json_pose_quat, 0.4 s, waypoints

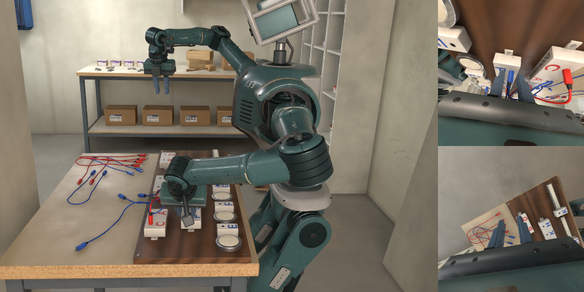R 405 -329 1138, -7 -25 -96, -97 25 0, 26. L 303 243 922, -5 -62 -78, 100 -9 0, 26. Base. Camera 285 1222 1432, -6 -95 -31, -100 6 3
{"right": {"position": [0.405, -0.329, 1.138], "rotation": [0.105, 0.605, -0.785, 0.081], "gripper": 0.026}, "left": {"position": [0.303, 0.243, 0.922], "rotation": [0.224, 0.696, 0.638, -0.242], "gripper": 0.026}, "base": [0.000, 0.000, 0.000]}

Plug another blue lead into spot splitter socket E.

{"right": {"rotation": [0.106, 0.610, -0.781, 0.080]}, "left": {"position": [0.319, 0.262, 0.963], "rotation": [0.199, 0.730, 0.611, -0.233]}}
